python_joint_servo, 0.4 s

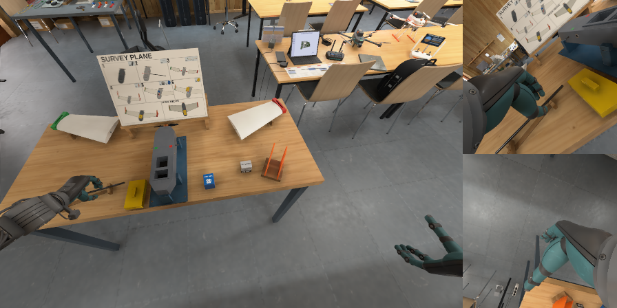R joints 35 117 -60 130 84 -39 -155, 397 -499 190, 86 0 -50, -50 0 -86, 96, tips 15 -12 123, 21 106 124, 4 106 125, -13 107 122. L joints 92 106 -121 113 31 -24 56, 425 565 88, 18 8 -98, -96 -18 -20, 22, tips 15 -28 124, 23 -66 125, 7 -65 125, -10 -40 66. Torso joints 428. Base. Head 8 55. Camera 231 10 722, 57 8 -82, 14 -99 0
right.servo_j([0.617, 2.045, -1.048, 2.267, 1.459, -0.677, -2.708])
right.gripper.move(0.096)
right.move_thumb(0.015, -0.012, 0.123)
right.move_index(0.021, 0.106, 0.124)
right.move_middle(0.004, 0.106, 0.125)
right.move_ring(-0.013, 0.107, 0.122)
left.servo_j([1.606, 1.856, -2.118, 1.968, 0.542, -0.423, 0.971])
left.gripper.move(0.022)
left.move_thumb(0.015, -0.028, 0.124)
left.move_index(0.023, -0.066, 0.125)
left.move_middle(0.007, -0.065, 0.125)
left.move_ring(-0.010, -0.040, 0.066)
torso.move(0.428)
base.move(0.000, 0.000, 0.000)
head.move(0.138, 0.959)

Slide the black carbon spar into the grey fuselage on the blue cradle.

right.servo_j([0.619, 2.049, -1.046, 2.268, 1.467, -0.679, -2.713])
left.servo_j([1.613, 1.709, -2.188, 1.852, 0.324, -0.544, 1.451])
left.move_index(0.024, -0.066, 0.126)
torso.move(0.426)
